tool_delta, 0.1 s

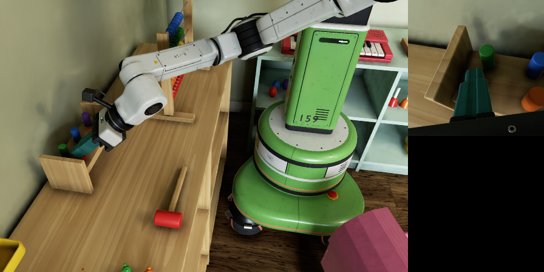R -304 586 599, -78 60 -17, -22 0 98, 0. Camera 685, 0 67 74, 100 0 0

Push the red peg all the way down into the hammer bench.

R483500510500497500500
